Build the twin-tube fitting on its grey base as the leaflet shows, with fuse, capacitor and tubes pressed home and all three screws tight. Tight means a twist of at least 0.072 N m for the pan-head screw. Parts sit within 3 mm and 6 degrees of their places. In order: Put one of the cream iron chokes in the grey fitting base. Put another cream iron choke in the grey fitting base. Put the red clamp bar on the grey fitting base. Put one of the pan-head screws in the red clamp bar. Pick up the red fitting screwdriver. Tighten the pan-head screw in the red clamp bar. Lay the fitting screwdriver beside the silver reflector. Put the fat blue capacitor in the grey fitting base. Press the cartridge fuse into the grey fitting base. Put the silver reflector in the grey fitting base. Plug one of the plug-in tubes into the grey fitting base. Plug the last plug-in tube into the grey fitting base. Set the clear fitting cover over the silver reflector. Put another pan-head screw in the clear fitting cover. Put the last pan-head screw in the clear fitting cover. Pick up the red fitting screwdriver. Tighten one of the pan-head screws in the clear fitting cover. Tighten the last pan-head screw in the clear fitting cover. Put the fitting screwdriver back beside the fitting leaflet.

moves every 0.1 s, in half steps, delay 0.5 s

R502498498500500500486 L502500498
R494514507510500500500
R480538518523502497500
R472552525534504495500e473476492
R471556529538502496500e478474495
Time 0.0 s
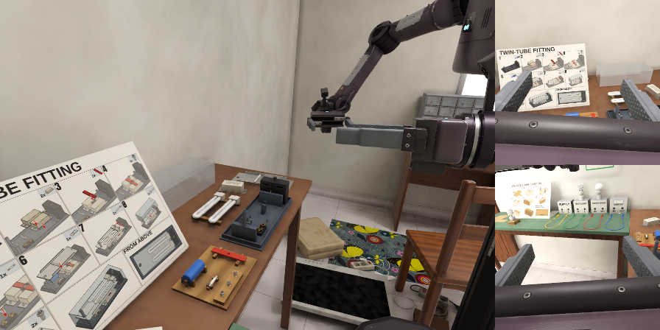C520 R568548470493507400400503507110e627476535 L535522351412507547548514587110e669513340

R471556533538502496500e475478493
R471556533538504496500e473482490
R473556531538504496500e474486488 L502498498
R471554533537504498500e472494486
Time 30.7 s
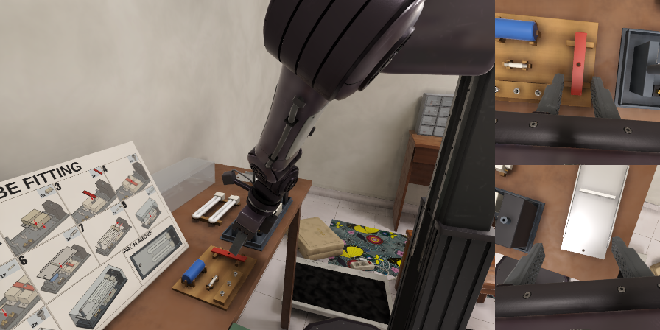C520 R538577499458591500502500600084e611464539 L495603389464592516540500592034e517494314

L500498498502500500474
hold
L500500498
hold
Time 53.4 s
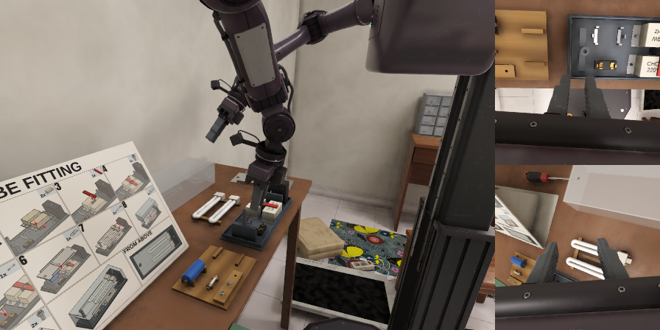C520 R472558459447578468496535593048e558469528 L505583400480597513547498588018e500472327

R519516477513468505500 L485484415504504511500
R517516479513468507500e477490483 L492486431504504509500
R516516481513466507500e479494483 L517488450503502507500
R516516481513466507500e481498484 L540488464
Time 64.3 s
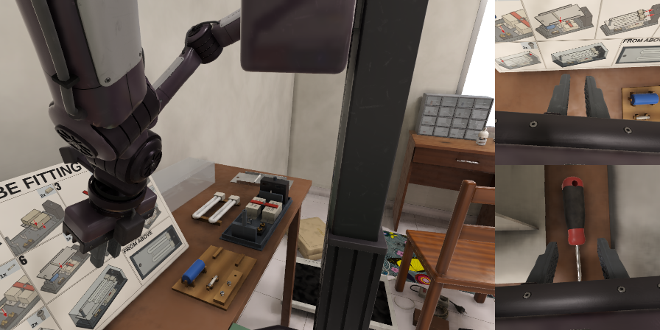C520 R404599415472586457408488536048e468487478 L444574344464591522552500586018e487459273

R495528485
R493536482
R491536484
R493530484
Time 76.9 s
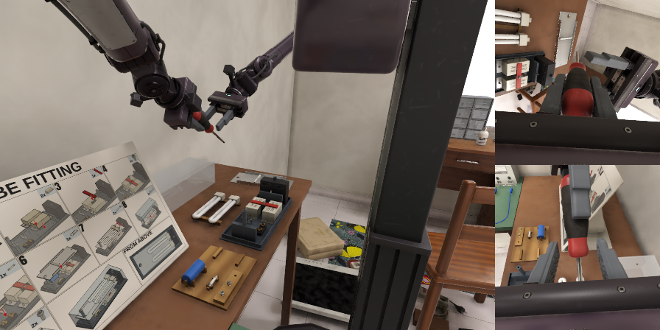C520 R475540447455547424412490546046e562465532 L470538438533558575507420559029e459470315

R525532536509520475500 L555514511466492505500
R525534536509522475500 L555514511466492505500
R526534534509524475500 L553514509468492508500
R528534532509526475500 L553514509470492508500
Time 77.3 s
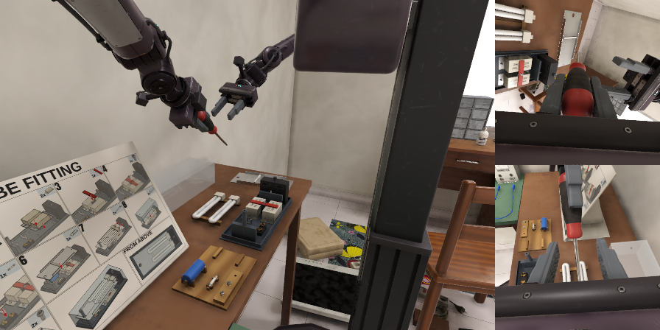C520 R482538458454551428414495551046e575462532 L475540439530565569506426567029e456470319

R528534532509526477500 L556512508468490508500e478486616
R528534530510526480500 L554512507467490510500e487484628
R526534532510528482500 L554512507469490510500e501486631
R526534534510528482500 L553512509469488510500e513490632
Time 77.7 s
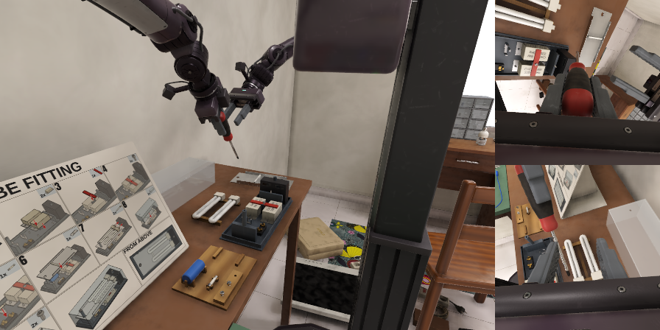C520 R487545466454564439424506565046e581461531 L487544442523582552505446584029e450469336

R526534534510530484500 L554512507469488510500e526486630
R526534532509530486500 L554512507469490510500e540468631
R526534530509530486500 L554516505469490510500e553454628
R526532532511532488500 L548522504476490509500e557466606
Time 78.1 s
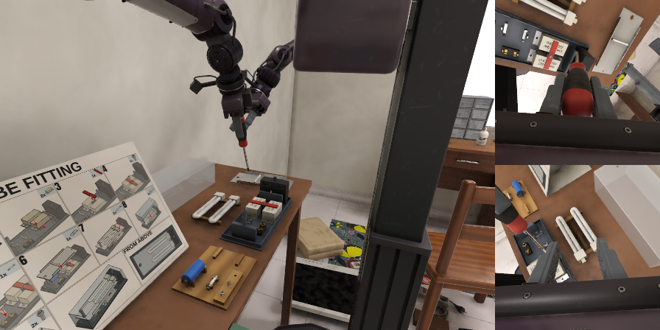C520 R493552473454574452438512578046e585461531 L497546444515593534502465594029e447467355

R528532532511532488500 L538526504482486508500e551486578
R526532532510532490500 L520516500489458504500e529490545
R524532532510532492500 L505504497496428499500e509500514
R526532532510534492500 L499500496500414500500e500506500
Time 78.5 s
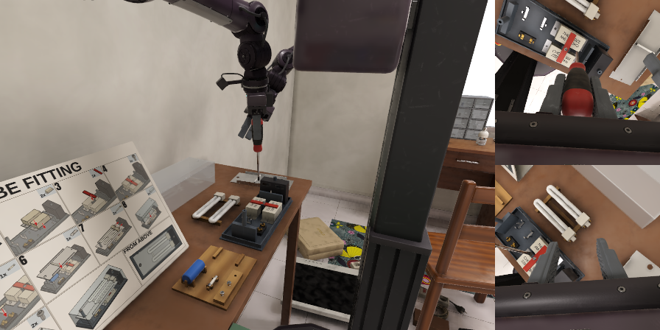C520 R498560481454583467459513590046e587462530 L509550446505599512495488599029e453463385

R526530532511534494500 L501500496500410500500e501498504
R526530534511534496500 L503498496500412500500
R526530532509530498500 L502498498500418500500e500496502
R517518518506518499500e498510498 L502498498500448500500e503484507
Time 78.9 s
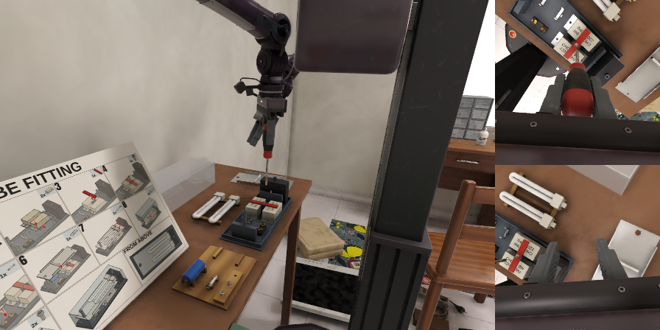C520 R504568489456588485484509598046e589462529 L515554447499600500471500596029e463458403

R505504505
hold
R499496496
R501498496500500500500
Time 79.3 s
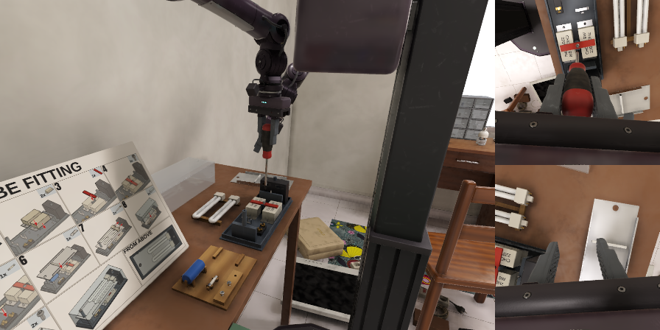C520 R510576497458591504513501599046e588464530 L515554447500600500413500550029e463458403

hold
L503498496
hold
L501498496
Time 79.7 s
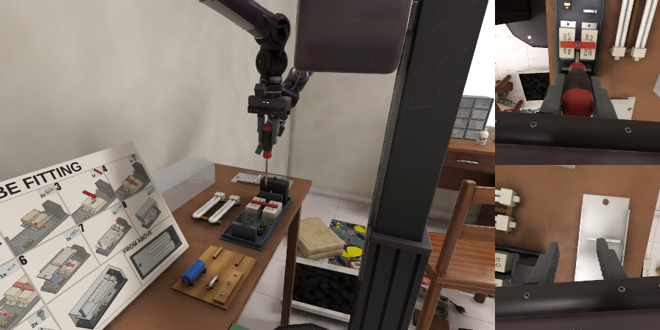C520 R511577498458591507515500599046e588465529 L515554447500600499410500544029e464457403

hold
hold
hold
L501514496502500500500
L500530498
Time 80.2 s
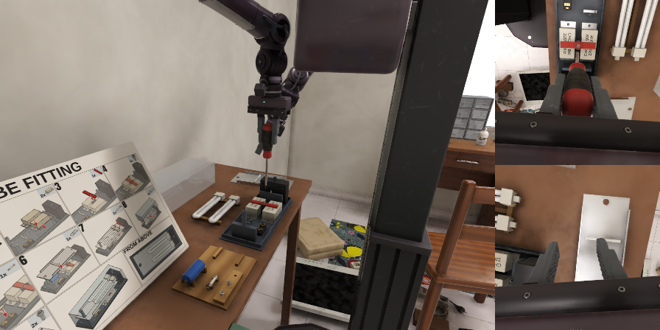C520 R511577498458591507515500599046e588465529 L515554447500600499410500544029e464457403

L500536498
L498534498
L499520496
hold
hold
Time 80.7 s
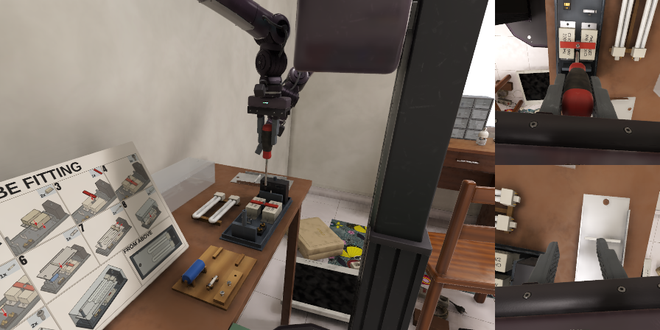C520 R511577498458591507515500599046e588465529 L515556446500600500410500544029e464459403

hold
L502504498
L502510498
L503512496
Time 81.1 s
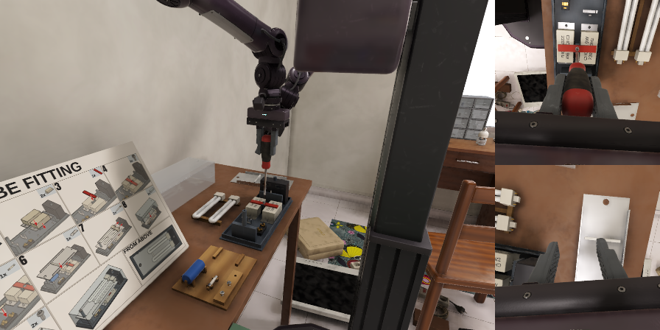C520 R511577498458591507515500599046e588465529 L515562447500600500410500544029e464462403

L501512496
hold
hold
hold
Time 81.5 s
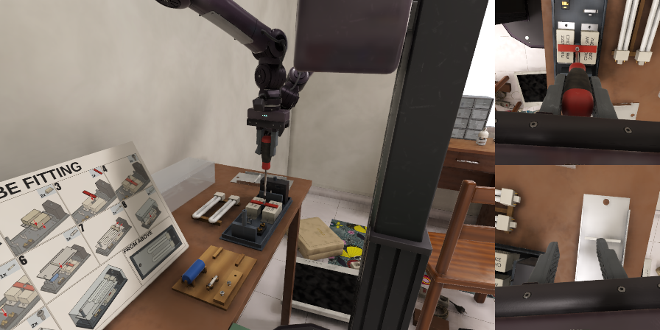C520 R511577498458591507515500599046e588465529 L515564447500600500410500544029e464462404

L501510496500542500500
L501510496500586500500e502498502
L501510494500600500500e502498502
L501510494500602500500e500502500
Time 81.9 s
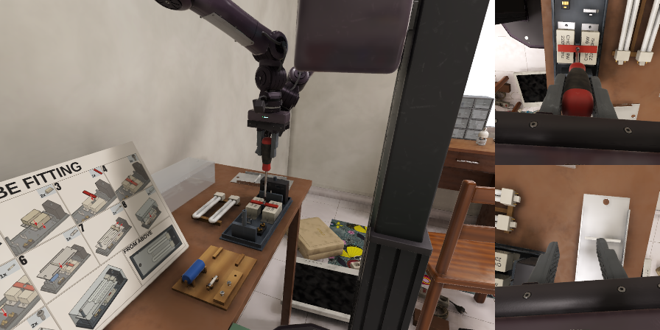C520 R511577498458591507515500599046e588465529 L515564447499600500410499544029e465463404

L501510494500602500500e498510498
L501508496500602500500e498510498
L501508496500602500500e500506500
L501508494500602500500e500502500
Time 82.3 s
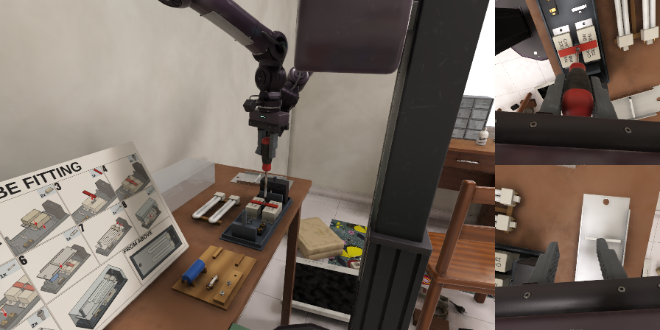C520 R511577498458591507515500599046e588465529 L515564447500600500435500576029e465461404

L501508494502602500500e498504498
L501508494500602500500e500504500
L499508496500602500500e500504500
L499508496500602500500e500502500
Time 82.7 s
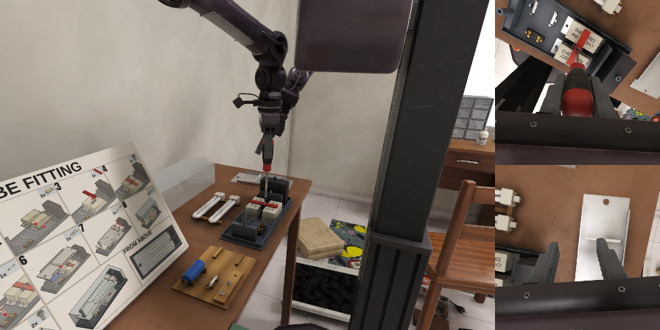C520 R511577498459591507515500599046e588465529 L515564446500600499517501599029e465461404

L499508496500602500500e500502500
L499506496500602500500e500502500
L499506496500602500500e500502500
L499506496500602500500e500500500
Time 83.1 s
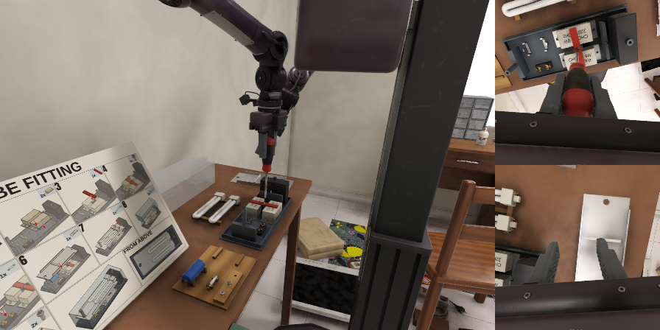C520 R511577498459591507515500599046e588464529 L515564446500600500581501558029e465461404

L498506498500602500500e498508498
L498506498500602500500
L498506498500602500500e500502500
L500506498500602500500e500502500
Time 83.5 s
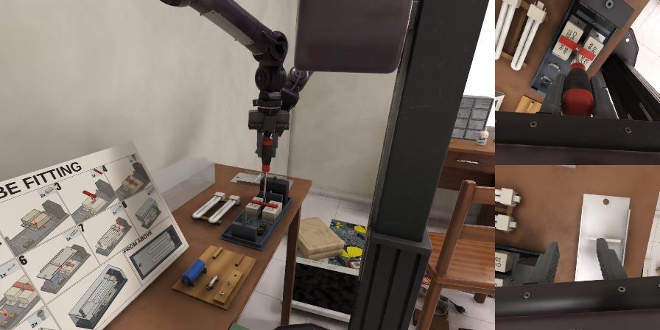C520 R511577498458591507515500599046e588465529 L515564446499600500599501485029e465461404

L500506498500600500500e498506498
L500504498500602500500e500498500
L500504498500602500500
L500504498500596500500
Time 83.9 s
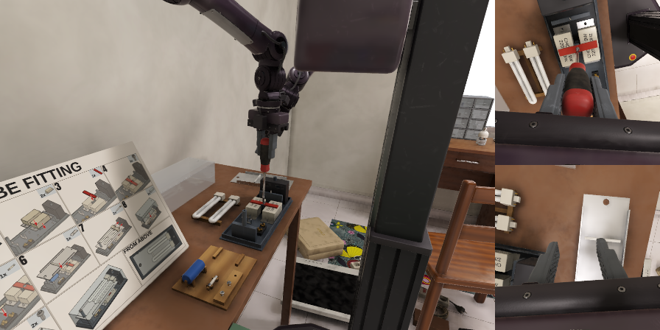C520 R511577498458591507515500599046e588465529 L514564446499600500560500420029e465460404

L500504498500560500500
hold
L501504496500504500500
hold
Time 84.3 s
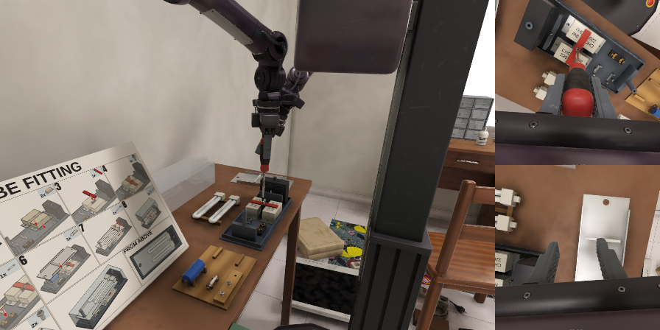C520 R511577498459591507515500599046e589465529 L514564446499600500487500401029e465458405

hold
L501496496500494500500
L501490496500480500500
L503490496500448500500
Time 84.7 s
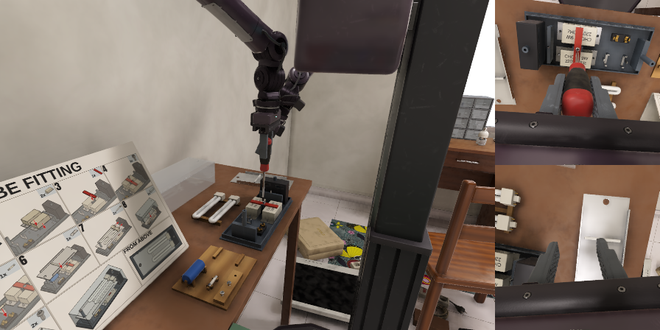C520 R511577498458591507515500599046e589465529 L514564446500600500462500408029e466455406

L503494495500416500500
L501498496502402500500
L501500496500400500500
L503498496500400500500
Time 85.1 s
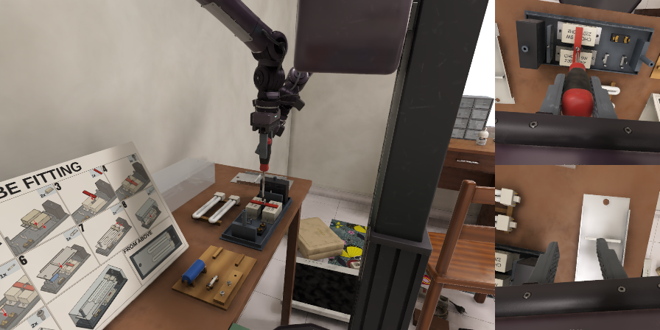C520 R511577498458591507515500599046e589465529 L514564446500600500465500406029e466455406

L503498496500400500500
L503500496500400500500
L503500496500400502500e498508498
L503498496500400502500e503496505
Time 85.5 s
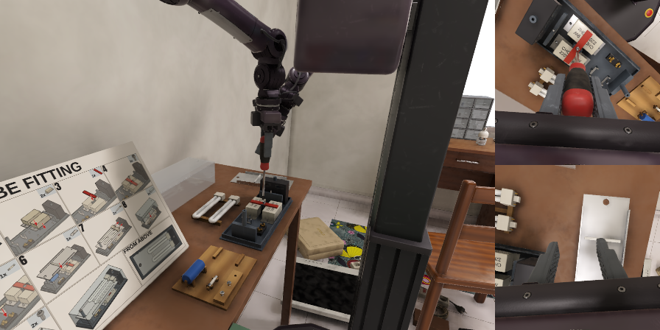C520 R511577498458591507515500599046e589465529 L514563446500600500537500407029e464462403

L503498496500400500500e503492505
L503500496502398500500
L502500498502398500500e500500500
L502498498500400500500
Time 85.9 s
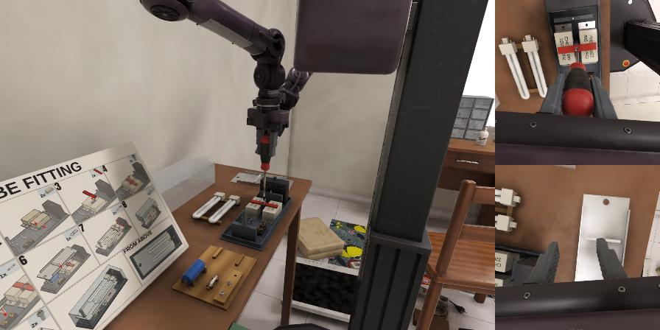C520 R511577498458591507515500599046e589465529 L514563446500600500587500451029e463468401

L502498498500400500500e502500502
L502500498500398500500e502498502
L502498498500400500500e503496505
L502498498500400500500e502498502
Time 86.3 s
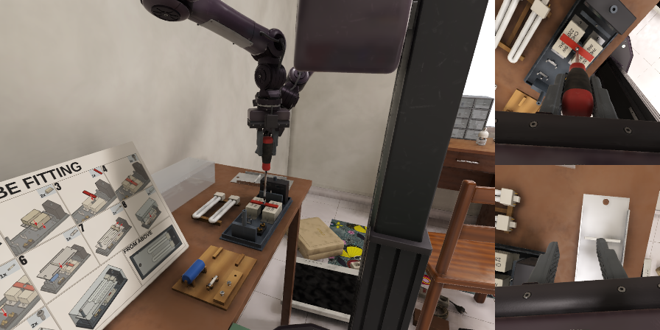C520 R511577498458591507515500599046e588464529 L515563446500600500597500526029e463468401

L502500498500400500500e502508500
L500498498500400500500e502498502
L500498498500400500500
L500498498500398500500e502498502
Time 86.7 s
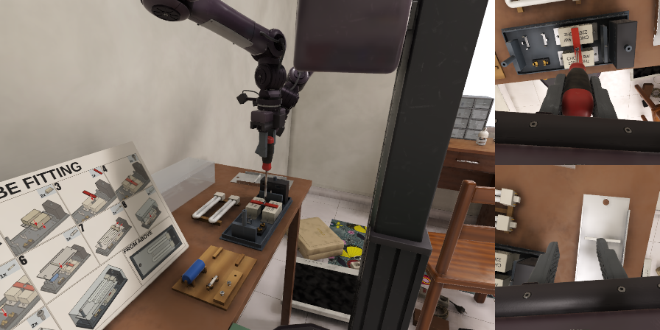C520 R511577498458591507515500599046e588464529 L515563446500600500551500586029e463468401

L500500498500398500500
L500498498500400500500e502496502
L500500498500406500500e500492502
L500506498502442500500
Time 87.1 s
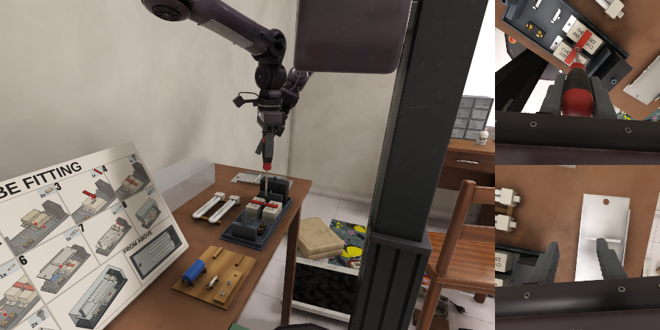C520 R511577498458591507515500599046e588465529 L515563446500600500467500595029e463469401

L501512496500488500500
L501506496500542500500
L501504496500584500500
L503504496500600500500e504480509
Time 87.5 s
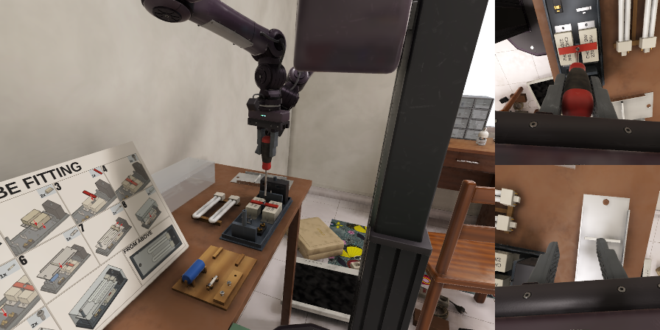C520 R511577498458591507515500599046e588464529 L515563447500600500411500546029e463468401

L503504496500604500500
L503504496500606500500
L503504495500606500500e505486507
L501504494502606500500e502492502
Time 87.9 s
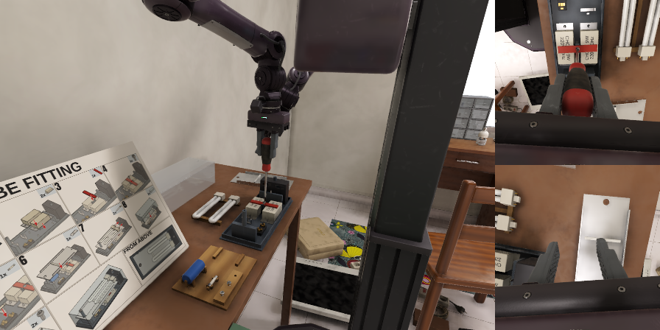C520 R511577498458591507515500599046e588464529 L515564447500600500425500566029e464466402

L501504494502606500500e500498500
L501504496500604500500e500500500
L501504496500604500500e500502500
L501504496500606500500e500500500
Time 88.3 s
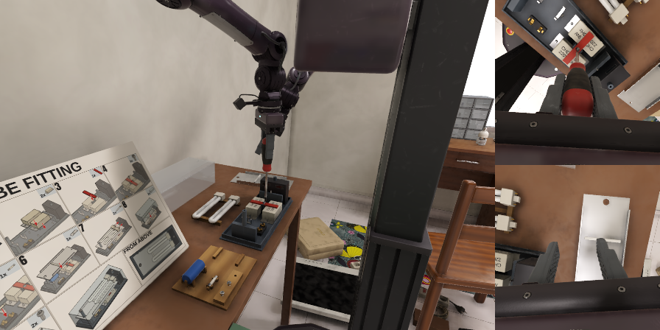C520 R511577498458591507515500599046e588465529 L515564446500600500494500600029e465462404

L499504496500606500500e498506498
L499504496500606500500e500500500
L499504496500606500500e498506498
L499504496500604500500
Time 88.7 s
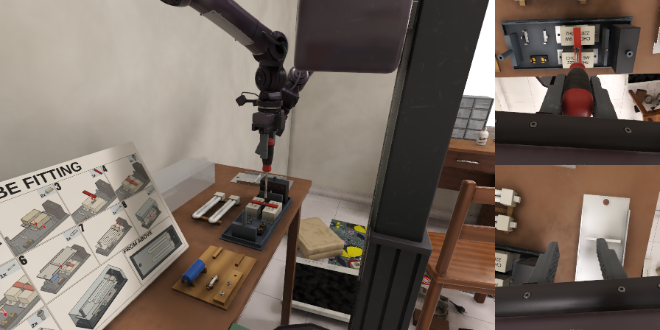C520 R511577498458591507515500599046e588464529 L515564446500600500567500575029e465461404

L498504498500604500500e500500500
L498504498500606500500e498506498
L498504498500606500500e498508498
L498504498500606500500e504500503
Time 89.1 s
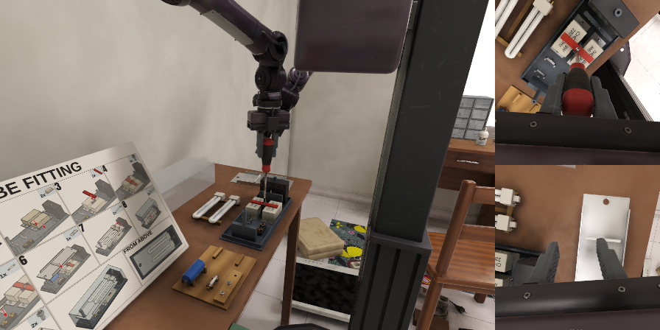C520 R511577498458591507515500599046e588465529 L515564446499600500599501514029e465460404

Re500498502 L500504498500604500500e504496503
L500504498500604500500e500502500
Re500504498 L500504498500606500500e498510498
L500504500500606500500e498506498
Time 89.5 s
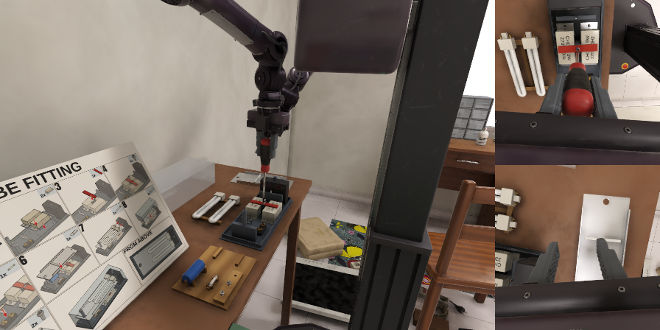C520 R511577498458591507515500599046e588465529 L514564446499600500573500432029e465461404

L500504500500598500500
L500504498500562500500
hold
hold
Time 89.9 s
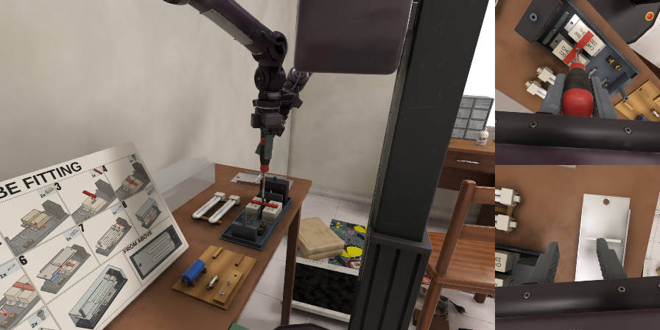C520 R511577498458591506515500599046e589465529 L514564446499600500503500400029e465460404

L501504496500502500500
L501502496500500500500
L501496496500494500500
L501488496500482500500
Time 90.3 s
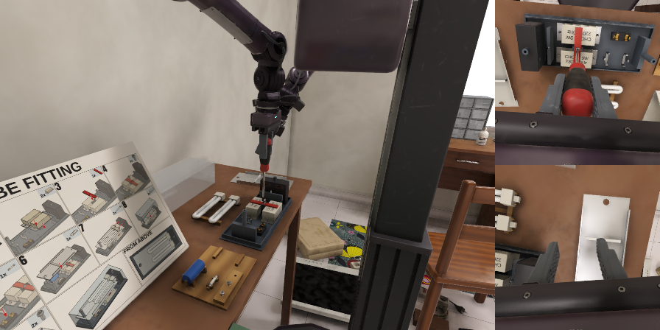C520 R511577498458591507515500599046e588464529 L514564446499600500458500409029e465458405

L501488496500450500500
L503494496500418500500
L501498496500402500500
L501500496502400500500
L501500496502400500500
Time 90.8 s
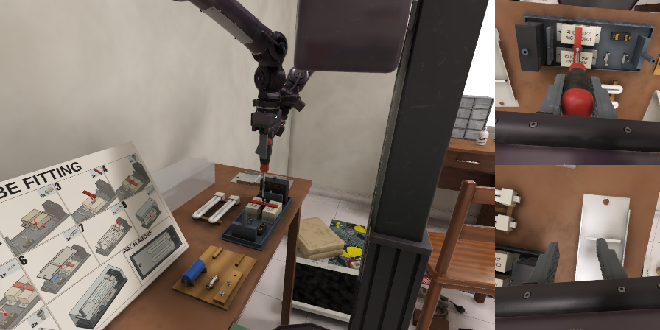C520 R511577498458591507515500599046e588465529 L514564446499600500461500408029e465458404

L503498496500400500500e499520496
L503498496500400500500e500504500
L503498496500400500500e502496502
L503500496500398500500e502498502
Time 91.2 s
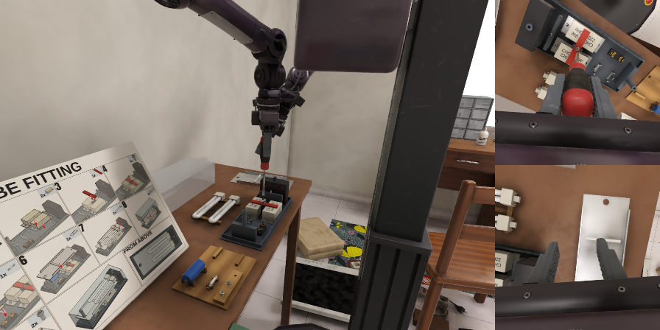C520 R511577498458591507515500599046e588464529 L514563446500600500523500403029e463465402

L503500496500400500500e502508500
L503498496500400500500e502498502
L502498498500400500500
L502500498500400502500e502502502
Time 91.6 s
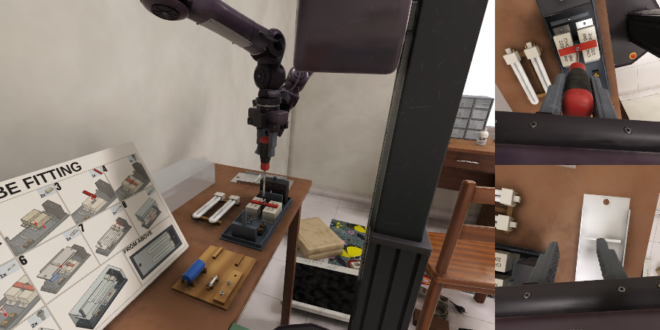C520 R511577498458591507515500599046e589465529 L514563446500600500584500446029e463467401

L503500496500398502500e502500502
L504498499502400500500e503494505
L502498498502400500500
L500498498500398500500e500500500
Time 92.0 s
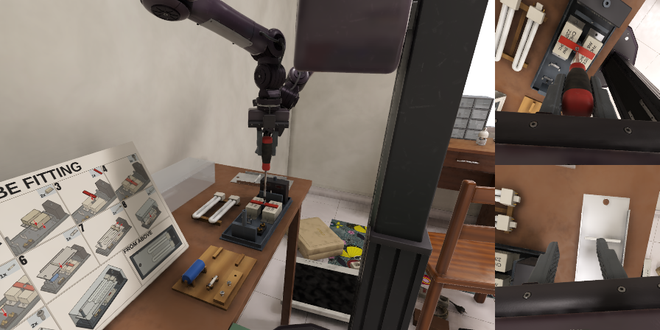C520 R511577498458591507515500599046e589465529 L515563446500600499598500521029e463468401

L500500498500398500500e502498502
L502500500500400500500e500504500
L502498498500400500500e502500502
L500498498500400500500e502498502
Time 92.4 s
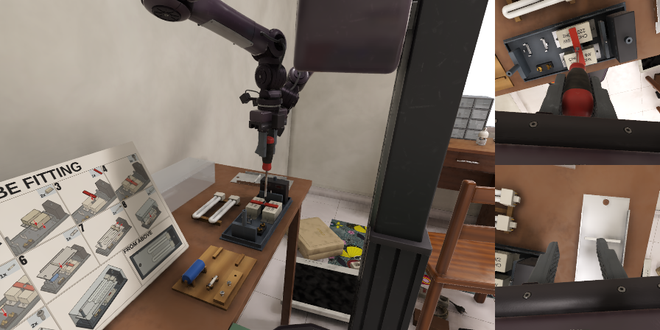C520 R511577498458591507515500599046e589465529 L515563446500600500556500583029e463468401

L500498498500400500500e502498502
L500498498500398500500e498504498
L500500498500406500500e502498502
L500508498500442500500e501490504
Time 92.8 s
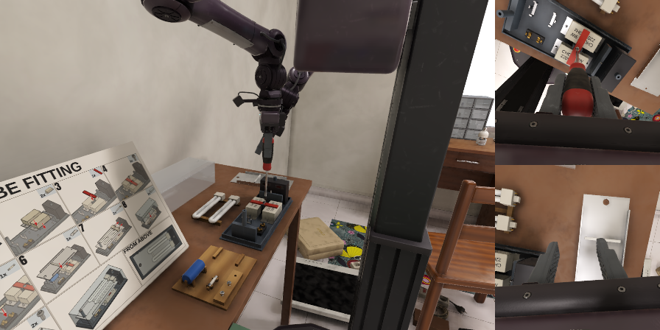C520 R511577498459591507515500599046e589465529 L515563446500600500481500598029e463468401

L500512498500488500500
L501506496502542500500
L503504496502582500500e501488504
L503504496500600500500
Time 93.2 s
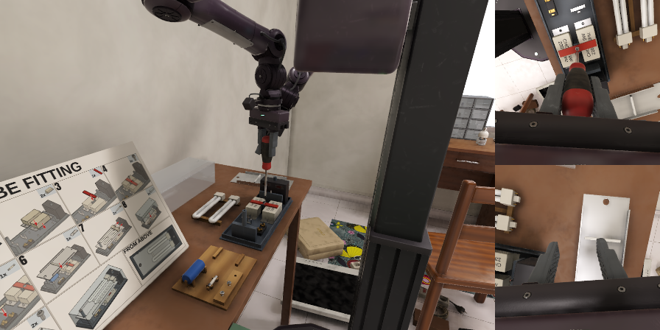C520 R511577498458591507515500599046e589465529 L515563447500600500424500565029e463468401

L503504496500604500500
L503504496500604500500
L503504496500604500500e502494502
L501504494500604500500
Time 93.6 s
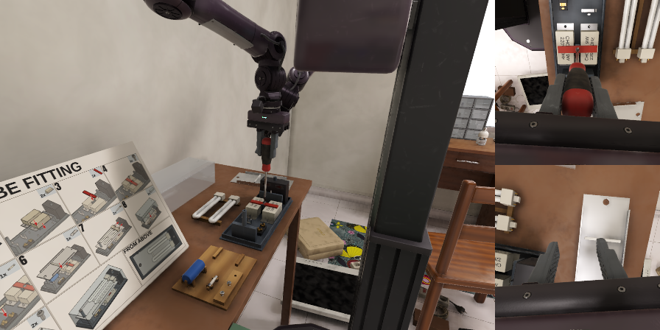C520 R511577498458591507515500599046e589465529 L515564446500600500422500562029e464466403

L501504494500604498500e498504498
L501504494500604498500e497514495
L501504494500604500500e498508498
L501504494500604500500e500502500
